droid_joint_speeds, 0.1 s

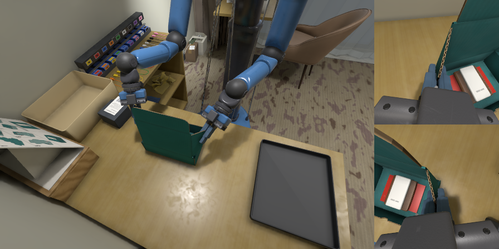R joints -2 20 91 18 -83 -37, 648 -129 992, 45 32 -84, 64 -77 5, 7. L joints -7 -5 107 6 -46 -9, 586 136 975, 82 -17 -54, -23 -97 -4, 7. Torso joints 763. Base. Camera 873 312 1543, -45 -37 -81, -55 83 -8

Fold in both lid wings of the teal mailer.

[-0.25, -0.34, 0.36, -0.49, 0.40, 1.07, 1.00, -0.66, -0.03, -0.16, -1.90, 0.05, 2.27, 1.00, 0.000, 0.000, 0.000, 0.00]
